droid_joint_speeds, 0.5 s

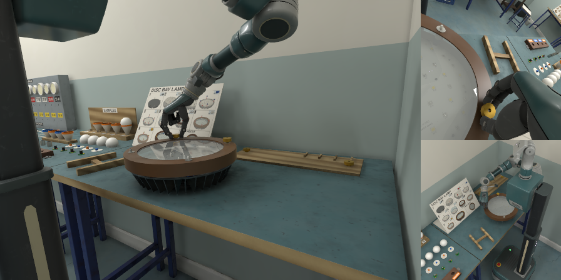R joints 67 36 -100 101 102 -54 -71, 373 3 101, 0 0 -100, -55 83 0, 18, tips 15 31 124, 24 64 125, 6 64 125, -10 40 58, -21 40 53. Torso joints 822. Base. Camera -248 -545 249, 82 54 -21, 54 -84 -5

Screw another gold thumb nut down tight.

[-0.07, 0.25, -0.09, 0.41, -1.13, 0.58, 1.88, 0.97, 0.002, 0.000, 0.001, 0.000, 0.000, 0.000, 0.000, 0.000, 0.000, -0.001, 0.003, -0.004, -0.001, 0.002, -0.004, 0.000, 0.000, 0.000, 0.000]
